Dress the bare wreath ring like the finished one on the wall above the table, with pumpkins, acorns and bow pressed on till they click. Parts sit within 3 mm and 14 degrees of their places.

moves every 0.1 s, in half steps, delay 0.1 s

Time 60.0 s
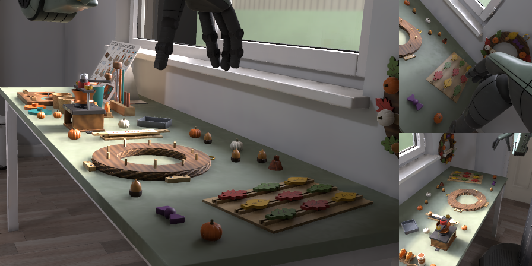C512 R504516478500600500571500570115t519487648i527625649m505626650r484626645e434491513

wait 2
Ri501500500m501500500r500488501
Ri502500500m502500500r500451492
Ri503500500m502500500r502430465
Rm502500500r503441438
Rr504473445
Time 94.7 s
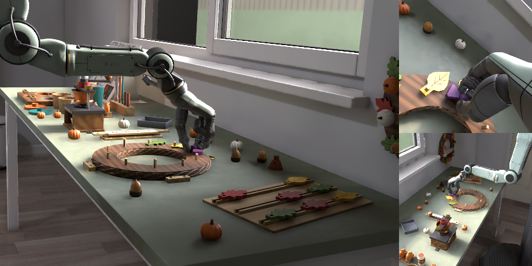C512 R507585612500600501588500547012t519541648i530572649m508572649r486551569e401518569

R500516500t504533486
R500522502t504537483i497483493m498482491
R500526502m498483492
R500532500t505537483
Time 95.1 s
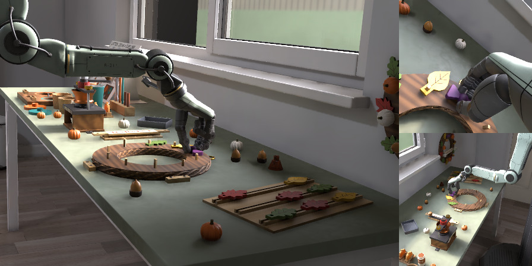C512 R507585612501600501588499547012t518541648i529571649m507571649r487552568e401518569

hold
R498532498498500502500
hold
hold
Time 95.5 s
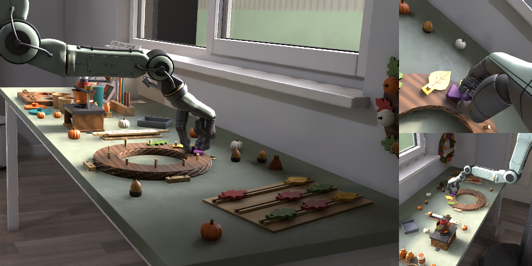C512 R507586612501600501588499547012t518541647i529572649m507571649r487552568e402518569

hold
R494520498t505531488i499486495m500486494r500500499
R494510498t504524492i500489497m500489496
R494504500t503516495i500493498m500492497r500501498
R494498500t502510498i500495499m500495498r500501499
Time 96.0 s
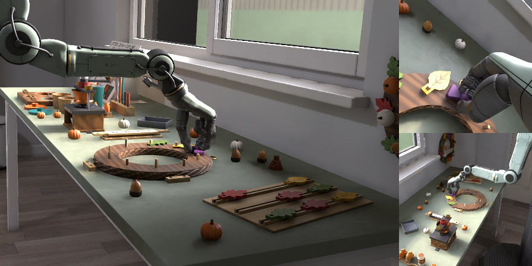C512 R508585612500600500588499547012t519541648i530573649m508572650r487552567e401518569

R494494500t501507498i499497499m500496498
R496492500t501505499m500496499r500499501
Rt500503499i500498499m500497499r500499502
Rt500502500r500498503
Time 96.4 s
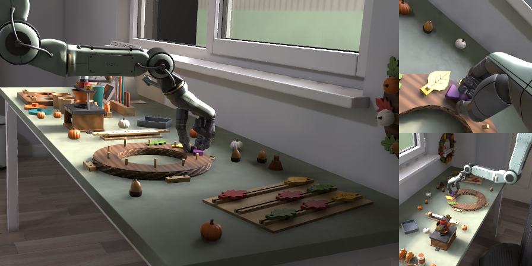C512 R507584612500600500588500547014t519540648i530574650m508573650r487552567e401518569

Ri500499500m500498499r500499504
Rt500501500r500499504
hold
Rt500501500m500499500r500500499
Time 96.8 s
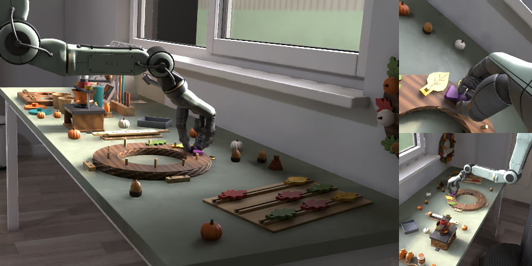C512 R507584612500600500588500547014t519540649i530573650m508573650r487550571e401518569

Rt500499500i500500499m500501500r500500497
Ri500501500
Rt500499500m500501500
Rt500498500i500502500m500502500
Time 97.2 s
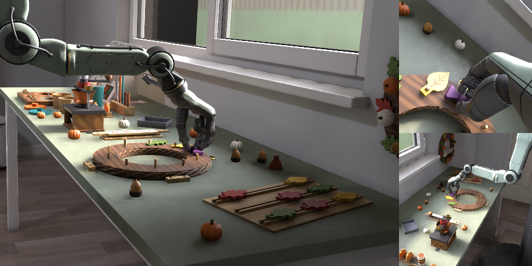C512 R507584612500600500588500547016t519539649i530574650m508574650r487550569e401518569

Rt500497500i500503500m500504500
hold
R500498500t500498500r500499504
Rt500498500r500499506
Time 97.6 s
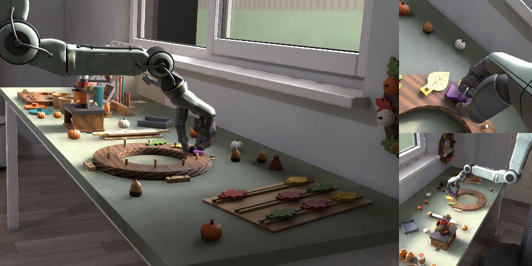C512 R507584612500600500588500547023t519536649i530577650m508578650r487550570e401518569

R500500500r500499507
Rr500499506
Rr500499505
hold
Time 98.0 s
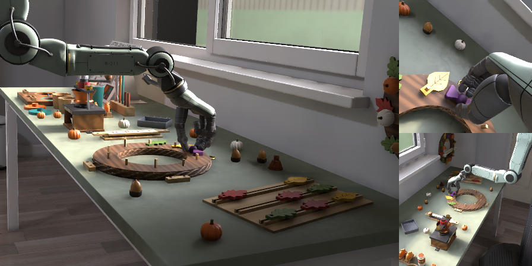C512 R507584612500600500588500547024t519535649i530577650m508578650r487548578e401518569

hold
R500480500
R500460500
R500454500
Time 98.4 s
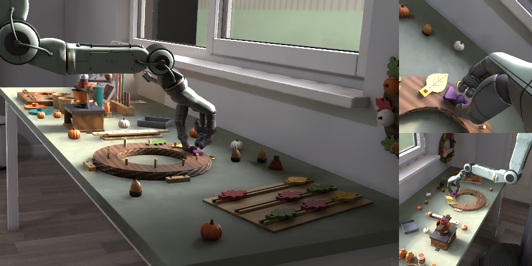C512 R507579612500600500588500547024t519535649i530577650m508578650r487548579e400518569

R500458500
R500474500
hold
R500500500
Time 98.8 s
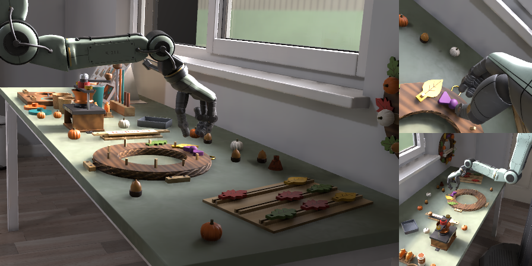C512 R507574612500600500588500547024t519535649i530577650m508578650r487548579e400518569

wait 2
B500500497
B500500493
B500500488
B500500483
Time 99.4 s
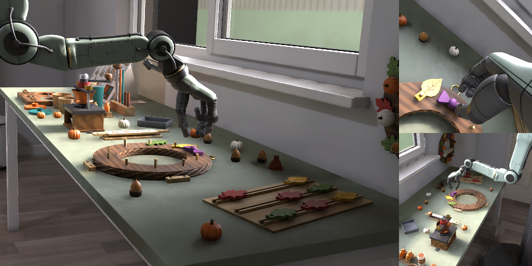C512 R508574610500600500589500546024t519535649i530577650m508578650r487548579e400518568

B500500478
R500500498 B500500473
B500500469
B500500464
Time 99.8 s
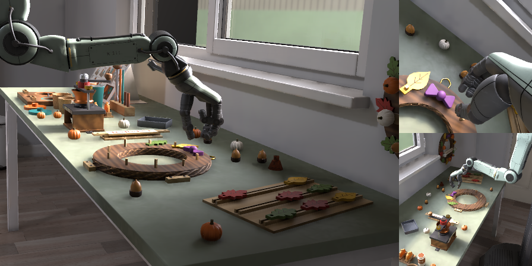C512 R512574600500600500592500539024t519535649i530577650m508578650r487548579e402518566

B500500460
B500500456
B500500453
R500500498 B500500450
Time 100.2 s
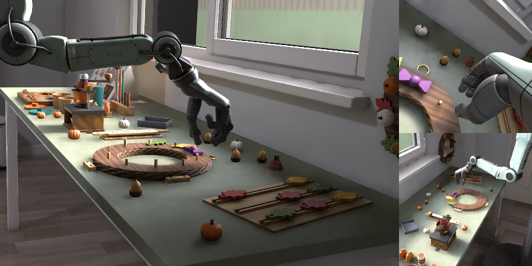C512 R517574582500600500596500527024t519535649i530577650m508578650r487548579e403518562

B500500446
B500500443
B500500440
B500500438
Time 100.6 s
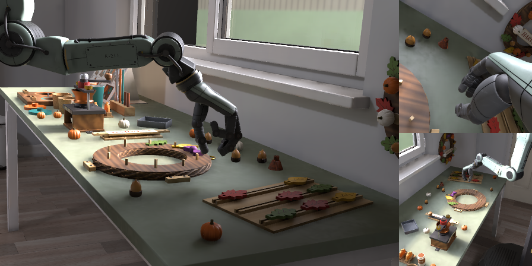C512 R520574557500600500599500510024t519535649i530577650m508578650r487548579e405518557

B500500436
B500500435
B500500433
B500500432
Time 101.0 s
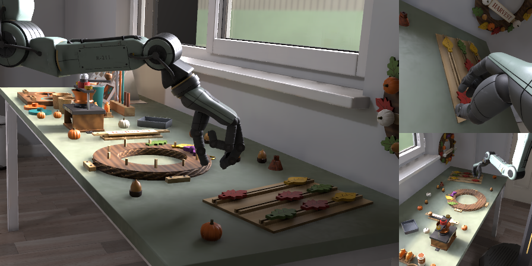C512 R518574528500600500600500490024t519535649i530577650m508578650r487548579e405518551

B500500432
B500500431
B500500431
B500500431
